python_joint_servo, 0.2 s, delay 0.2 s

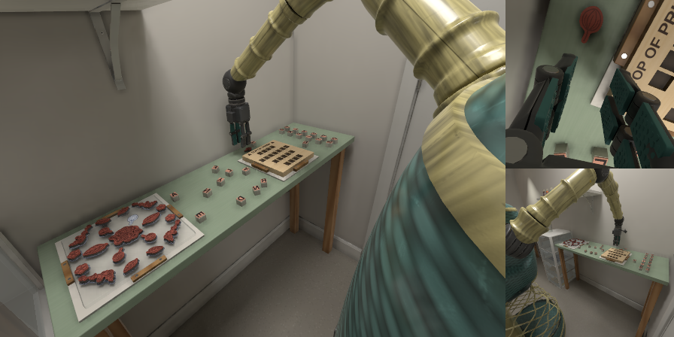R joints 133 23 7 84 -26 -52 89, 840 -401 71, -1 1 -100, -100 -10 1, 36. Torso joints 503. Base. Camera 158 164 453, 64 -58 -51, -70 -71 -8
arm.servo_j([2.329, 0.401, 0.120, 1.465, -0.452, -0.912, 1.550])
arm.gripper.move(0.036)
torso.move(0.503)
base.move(0.000, 0.000, 0.000)

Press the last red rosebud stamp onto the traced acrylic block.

arm.servo_j([2.286, 0.443, 0.126, 1.373, -0.476, -0.953, 1.448])
torso.move(0.504)
